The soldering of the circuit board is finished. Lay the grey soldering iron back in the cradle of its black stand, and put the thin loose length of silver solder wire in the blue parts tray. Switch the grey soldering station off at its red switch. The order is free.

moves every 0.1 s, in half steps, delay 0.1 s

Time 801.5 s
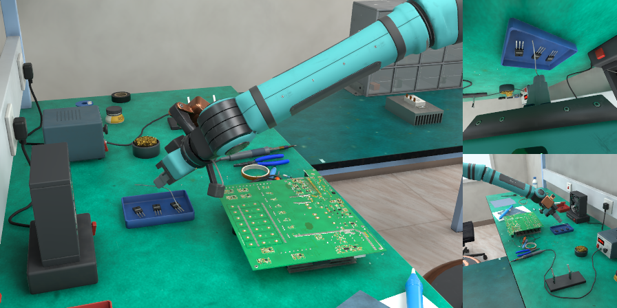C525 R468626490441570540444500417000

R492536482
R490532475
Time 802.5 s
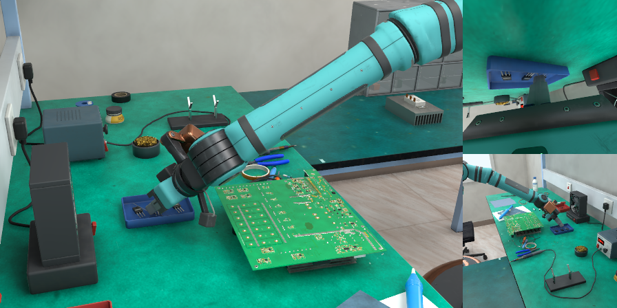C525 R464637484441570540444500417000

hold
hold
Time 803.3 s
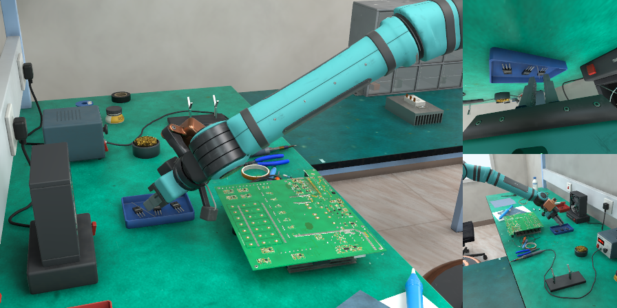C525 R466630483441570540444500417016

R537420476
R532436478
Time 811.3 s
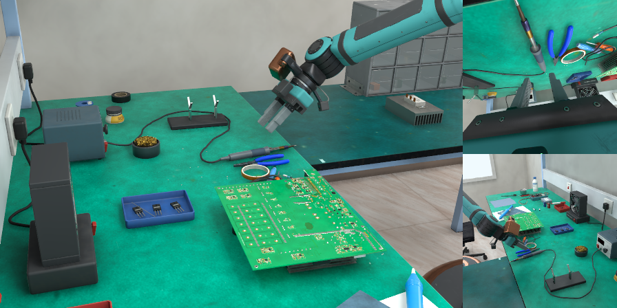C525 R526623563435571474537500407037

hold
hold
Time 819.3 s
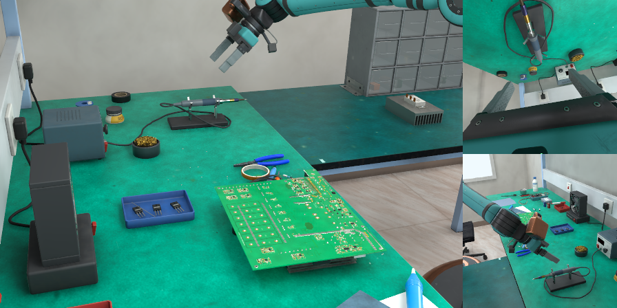C525 R495598619432572483524500403110

hold
hold
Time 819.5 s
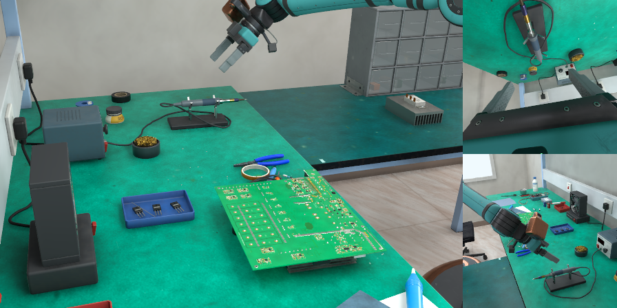C525 R495598619432572483524500403110

R503496499
hold
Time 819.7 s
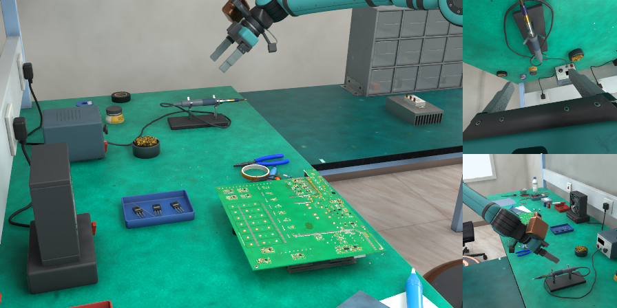C525 R495598619432572483524500403110

hold
hold
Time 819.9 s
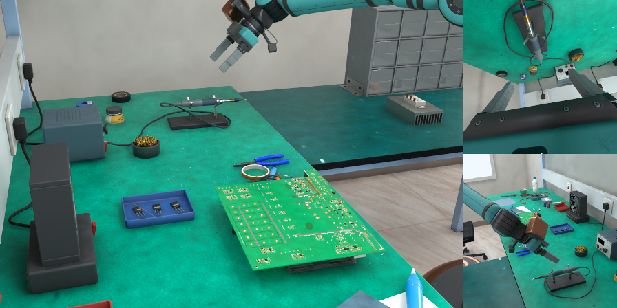C525 R495598619432572483524500403110

hold
hold
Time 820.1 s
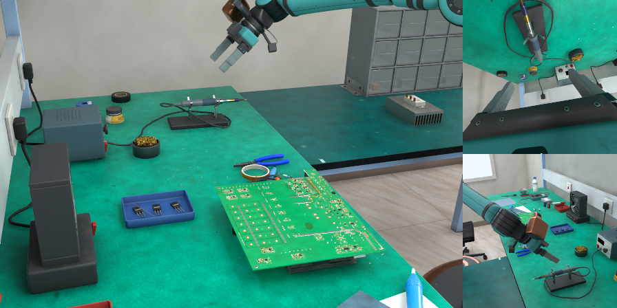C525 R495598619432572483524500403110

hold
hold
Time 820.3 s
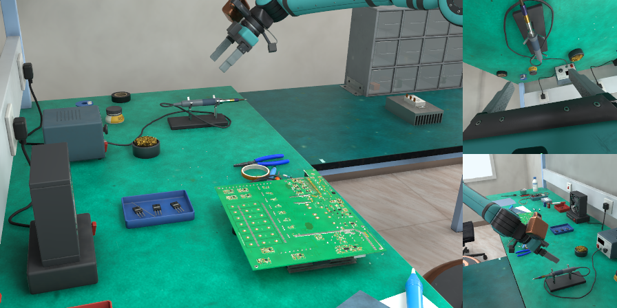C525 R495598619432572483524500403110

hold
hold
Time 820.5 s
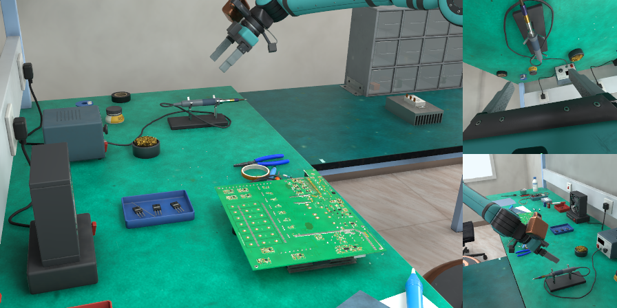C525 R495598619432572483524500403110

done
